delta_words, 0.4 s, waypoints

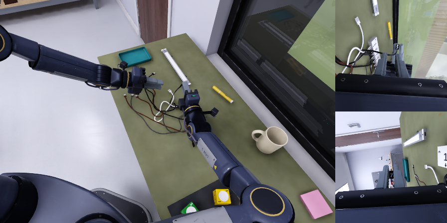R 89 584 502, -17 7 98, -3 100 -7, 9. L -18 572 498, 93 34 14, 34 -94 3, 17. Camera 702, 2 84 54, 100 -3 0

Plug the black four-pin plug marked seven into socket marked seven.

R right 4 up 2 near 1 cw 2 tipleft 1 close 9 L right 62 down 8 away 8 tipnear 2 tipright 17
